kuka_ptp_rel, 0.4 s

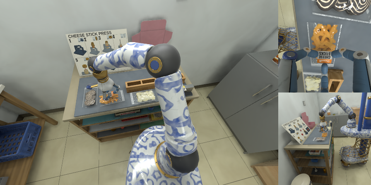R joints -20 36 39 92 -27 62 77, 399 356 858, 2 -4 -100, 99 -16 3, 37, tips 0 -26 133, 23 14 133, -23 13 133. Torso joints 423. Base. Camera 12 154 1437, 58 2 -82, 4 -100 0

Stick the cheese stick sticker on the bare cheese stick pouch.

PTP_REL {A1 -0.93, A2 0.72, A3 -0.71, A4 0.62, A5 -0.65, A6 -0.83, A7 0.96}
GRIP(22.8)
SET_index({index_x -0.2, index_y -0.8, index_z -0.9})
